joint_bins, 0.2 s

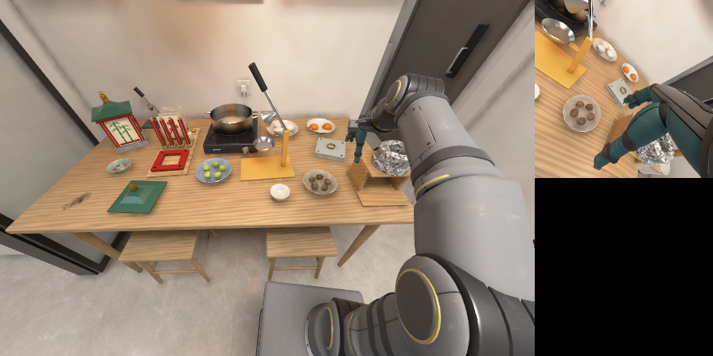R joints 5 -8 -4 92 6 59 -11, 464 -38 302, 0 0 -100, 100 0 0, 81, tips 13 -10 103, 18 89 104, 3 90 105. Torso joints 389. Base. Head 6 46. Camera 20 166 613, 69 7 -72, 10 -100 0

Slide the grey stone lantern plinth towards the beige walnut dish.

128 128 128 128 128 128 128 255 128 128 128 128 128 128 128 128 128 128 164 104 138 128 128
